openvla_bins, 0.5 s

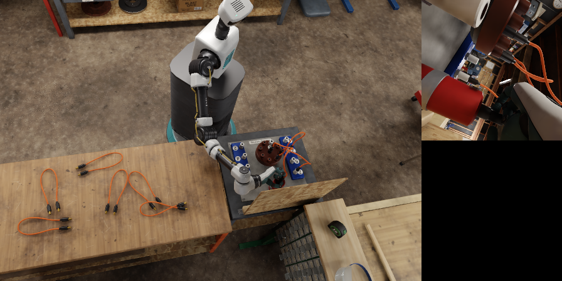R 355 195 1504, 91 40 8, 34 -87 37, 10, tips 13 31 106, 17 68 109, 7 44 65, -10 42 58, -22 41 53. Base. Camera 2387, 10 -45 -89

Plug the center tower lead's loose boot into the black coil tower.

128 123 121 114 121 130 30 130 129 127 128 126 128 128 128 132 128 126 132 128 127 131 128 128 128
